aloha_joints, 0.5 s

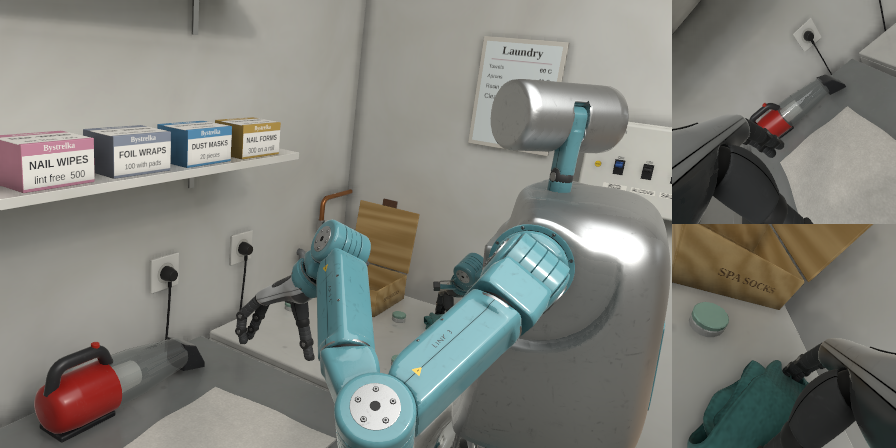R joints -14 20 25 111 0 -75 45, 313 -519 20, -1 0 -100, 52 -86 -1, 96, tips 15 -14 122, 21 102 126, 4 106 126. L joints 33 58 -20 138 49 -96 49, 401 280 261, -1 -1 -100, -100 0 1, 96, tips 15 12 123, 21 -106 124, 4 -106 125. Torso joints 409. Base. Camera -49 1088 744, 40 -87 -28, -90 -43 9
[0.572, 1.018, -0.344, 2.408, 0.861, -1.684, 0.860, 1.00, 0.015, 0.012, 0.123, 0.021, -0.106, 0.124, 0.004, -0.106, 0.125, -0.247, 0.354, 0.441, 1.939, 0.005, -1.309, 0.783, 1.00, 0.015, -0.014, 0.122, 0.021, 0.102, 0.126, 0.004, 0.106, 0.126, 0.409, 0.000, 0.000, 0.000]

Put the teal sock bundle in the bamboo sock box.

[0.580, 1.012, -0.349, 2.407, 0.860, -1.691, 0.861, 1.00, 0.015, 0.012, 0.123, 0.021, -0.106, 0.124, 0.004, -0.106, 0.125, -0.257, 0.362, 0.429, 1.932, 0.003, -1.296, 0.801, 0.81, 0.015, 0.004, 0.124, 0.021, 0.092, 0.126, 0.004, 0.095, 0.126, 0.409, 0.000, 0.000, 0.000]
